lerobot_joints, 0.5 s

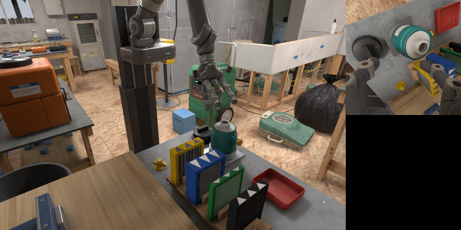R joints -16 36 -17 116 7 9 17, 644 -25 194, 37 -13 -92, 83 -38 40, 81, tips 0 -60 176, 30 125 157, 0 44 178, -30 124 157. Torso joints 908. Camera 1156 -592 536, -73 52 -45, 59 80 -4
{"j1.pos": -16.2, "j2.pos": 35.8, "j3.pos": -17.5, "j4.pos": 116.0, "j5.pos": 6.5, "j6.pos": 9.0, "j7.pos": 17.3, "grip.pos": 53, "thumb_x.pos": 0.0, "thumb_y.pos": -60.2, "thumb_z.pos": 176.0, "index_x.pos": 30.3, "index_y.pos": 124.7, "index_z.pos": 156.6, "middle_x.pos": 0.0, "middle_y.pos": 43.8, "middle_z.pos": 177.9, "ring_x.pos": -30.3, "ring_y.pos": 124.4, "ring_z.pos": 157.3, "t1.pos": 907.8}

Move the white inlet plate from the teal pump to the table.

{"j1.pos": -22.5, "j2.pos": 36.1, "j3.pos": -22.8, "j4.pos": 118.2, "j5.pos": 28.7, "j6.pos": -4.5, "j7.pos": 41.8, "grip.pos": 34, "thumb_x.pos": 0.0, "thumb_y.pos": -40.2, "thumb_z.pos": 176.1, "index_x.pos": 30.3, "index_y.pos": 124.5, "index_z.pos": 157.0, "middle_x.pos": 0.0, "middle_y.pos": 33.9, "middle_z.pos": 178.0, "ring_x.pos": -30.3, "ring_y.pos": 123.9, "ring_z.pos": 157.9, "t1.pos": 907.8}
